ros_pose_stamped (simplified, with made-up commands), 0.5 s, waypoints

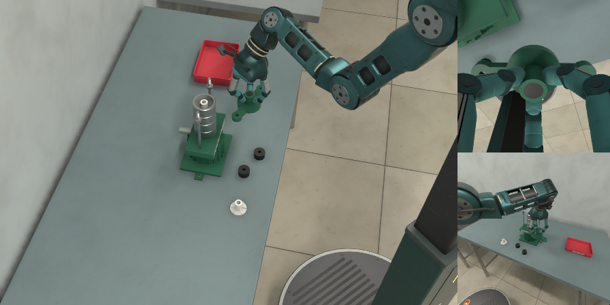R 505 87 178, -1 0 -100, -18 -98 0, 22, tips 0 -19 152, 16 9 152, -17 10 151. Base. Camera -356 781 1363, 49 -36 -79, -59 -81 0
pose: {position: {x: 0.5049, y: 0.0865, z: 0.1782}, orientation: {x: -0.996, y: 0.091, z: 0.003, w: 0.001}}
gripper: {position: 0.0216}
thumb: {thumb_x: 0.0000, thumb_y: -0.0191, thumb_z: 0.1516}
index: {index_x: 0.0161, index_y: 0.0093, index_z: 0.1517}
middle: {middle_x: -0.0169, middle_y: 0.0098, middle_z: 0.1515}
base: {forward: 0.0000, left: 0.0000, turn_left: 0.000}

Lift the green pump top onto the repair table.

pose: {position: {x: 0.4991, y: 0.0484, z: 0.0637}, orientation: {x: -0.981, y: 0.192, z: -0.002, w: 0.002}}
gripper: {position: 0.0067}
thumb: {thumb_x: 0.0000, thumb_y: 0.0008, thumb_z: 0.1417}
index: {index_x: -0.0089, index_y: -0.0037, index_z: 0.1357}
middle: {middle_x: 0.0082, middle_y: -0.0047, middle_z: 0.1349}
base: {forward: 0.0001, left: 0.0000, turn_left: -0.001}
